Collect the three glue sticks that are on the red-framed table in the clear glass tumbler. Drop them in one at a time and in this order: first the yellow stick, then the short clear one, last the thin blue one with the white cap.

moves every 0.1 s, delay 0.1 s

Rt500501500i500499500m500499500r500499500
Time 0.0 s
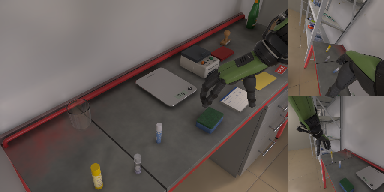C541 R554616377500600500400500504096t515488623i521606624m504606625r487607622e629519399

R497498499500502501500t500509501i500491501m500491500r500491500
R492496498501504502500t500511501i500487501m500488500r500488500
R486492496501507503500t500515501i500486501m500488500r500488500
R482489494501510504500t500513500i500488500m500488500r500488500
R478487494501513505500t500512500i500489500m500488500r500488500
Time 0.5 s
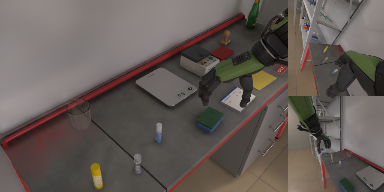C541 R549613376496600501401496514071t515504624i521589626m504592625r488592622e631524397

R475484493500515506500t500512500i500490500m500488500r500488500
R473483493499516506500t500505500i500495500m500494500r500494500
R472483493499516506500t500504500i500495500m500495500r500495500
R472482493498516506500t500503500m500496500r500497500
R471481493497516505500t500506499i500495499m500497499r500497500
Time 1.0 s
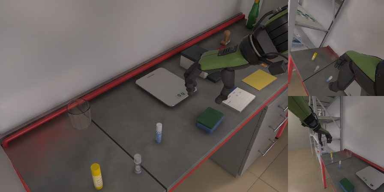C541 R534604373486599502411487543049t515514624i521578626m504579625r488579622e630541387

R469481494496516505500t500502500i500499500m500498500
R467480494495516505500t500506500i500496500m500497500
R464478494495515504500t500499500i500502500m500500501
R461476493494514504500t500498500
R460474492494513503500m500501500
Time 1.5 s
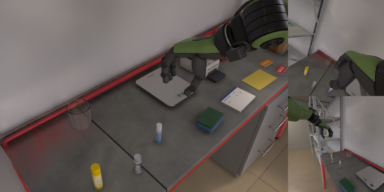C541 R515592369477597498429485569044t515518624i521577625m504577626r488578622e615560372

R459473492494510502500i500501500
R459473491494508502500
R460472492494506502500
R460472492494504501500
R460472492495503501500
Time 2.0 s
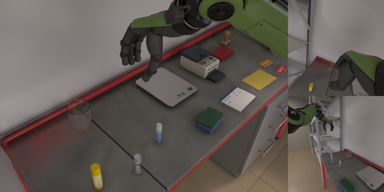C541 R490576363474596489440493580046t515516624i521578625m504577625r488578622e586567359

R459472492495501501500
R459473492495500501500
R463475492496499501500
R468479493497499500500
R475483495497499500500
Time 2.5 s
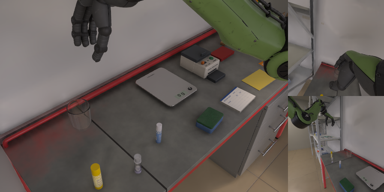C541 R471563359473595481440499580046t515516624i521578625m504577625r488578622e561561351

R482488497
R489493498499499501500
hold
R500499500
hold
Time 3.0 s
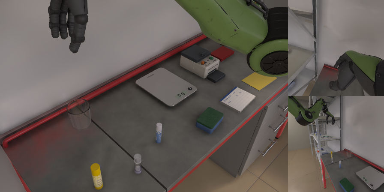C541 R466560358473594479439500579046t515516624i521578625m504577625r488578622e555558349

hold
R500501500
R500503500e500503500
R500507500e499507500
R500511500e499511500
R500514500e499514500
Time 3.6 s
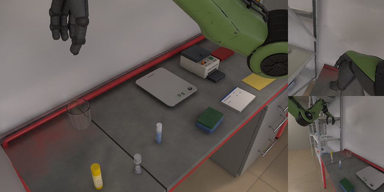C541 R466562358473594479439500579046t515516624i521578625m504577625r488578622e555561349

R500517500e499517500
R500520500e500520500
R500523500e501521500
R500525500e502522500
R500523500e501521500
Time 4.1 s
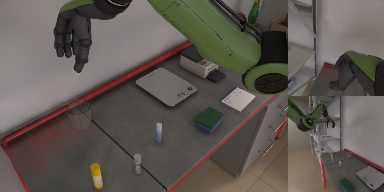C541 R466573358473594479439500579046t515516624i521578625m504577625r488578622e556572349

R501522499e500521500
R500520499e500521500
R500520500e499520500
R500520500e499520500
R500521500e500521500
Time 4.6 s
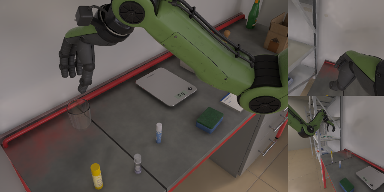C541 R466585358473594479439500579046t515516624i521578625m504577625r488578622e556583349

R500521500e500521500
R500520500e499520500
R500521500e500520500
R500520500e500520500
R501519500e500520500
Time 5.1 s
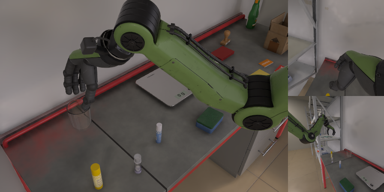C541 R466597358473594479439500579046t515516624i521578625m504577625r488578622e556594349

R501518500e499520500
R500521500e499521500
R500521499e499521500
R500521499e500521500
R500520500e499520500
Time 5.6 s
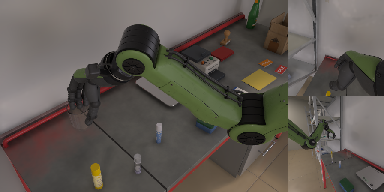C541 R466608358473594479439500579046t515516624i521578625m504577625r488578622e556606349

R500521500e500520500
R500520500e500520500
R500520500e499520500
R500520500e499520500
R500521500e500520500
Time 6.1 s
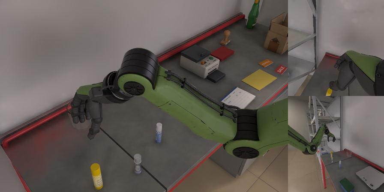C541 R466619358473594479439500579046t515516624i521578625m504577625r488578622e556617349

R500519500e500519500
R500519500e500519500
R500519500e500519500
R500520500e500520500
R500519500e499520500
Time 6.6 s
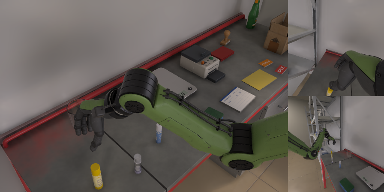C541 R466631358473594479439500579046t515516624i521578625m504577625r488578622e556628349

R500520500e499520500
R500520499e499520500
R500520499e500520500
R500519500e499520500
R500519500e499520500
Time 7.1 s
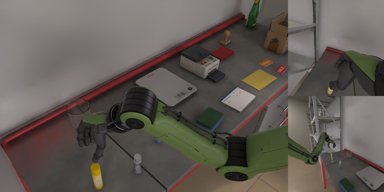C541 R466641358473594479439500579046t515516624i521578625m504577625r488578622e556639349

R500517500e498519500
R500514500e497518500
R500510500e498513500
R500507500e500508500
hold
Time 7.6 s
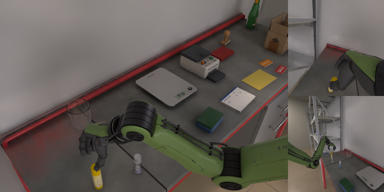C541 R466649358473594479439500579046t515516624i521578625m504577625r488578622e555647349

R501502500
hold
hold
R500501500t500501500m500499500r500499500
R502507500t500502500r500496500
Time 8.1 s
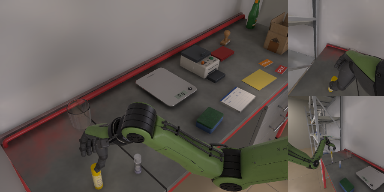C541 R466650358473594480439500579046t515516624i521578625m504577625r488578622e556648349

R504514501500501500500t500507500i500497500m500498500
R504519501t500501500i500500501m500499500
R502521501500500500500t500505500i500497500m500498500r500496500
R501517500t500502500i500497500m500497500
R500510499t500504500i500494500m500495500r500495500
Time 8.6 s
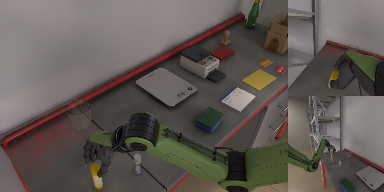C541 R467659359473594479439500579038t515522624i521575625m504574625r488572622e561651349

R500505499t500504500i500495500m500495500r500495500
R500503500500500500500i500495500m500495500r500495500
Rt500504500i500494500m500495500r500495500
Rt500504500i500495500m500495500r500495500
Rt500504500i500494500m500495500r500495500
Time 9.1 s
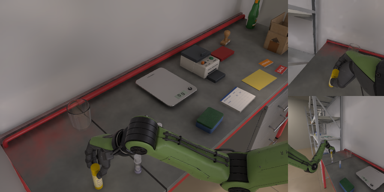C541 R467661359473594479439500579025t515527624i521566626m504566625r488564622e561651349

Rt500504500i500494500m500495500r500494500
Rt500504500i500494500m500495500r500494500
Rt500502500i500498500m500499500r500497500
Rt500508498i500497498m500499499
Rt501514496i500494497m500498498
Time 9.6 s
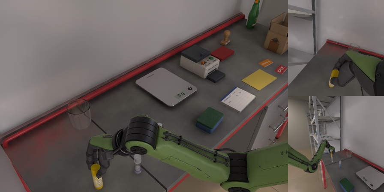C541 R467660359473594479439500579020t515528625i521563626m504563626r488558622e561651349

Rt501515495i499492497m500496498
hold
R500499500t501513496i499490497m500495498r500499500
R500492500
R500482500500501500500
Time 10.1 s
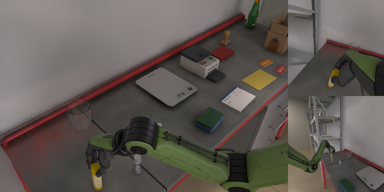C541 R467659359473594479439500579018t515530624i521563625m504563625r488557622e561651349

R500471500500502500500
R500464501500502499500
R497458505500503500500
R494456511500504501500
R490461522501506501500
